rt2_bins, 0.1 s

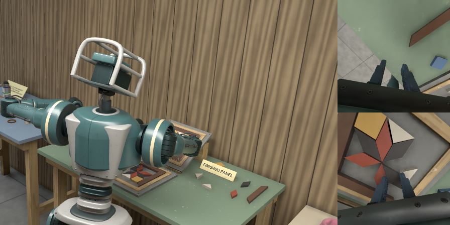R 400 23 37, 0 0 -100, -41 91 0, 29. L 378 340 97, 0 0 -100, 35 -94 0, 36. Base. Camera -1246 -629 923, 91 27 -32, 31 -95 8

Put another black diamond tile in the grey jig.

0 128 128 128 128 128 128 194 128 128 128 128 128 128 171 128 128 128
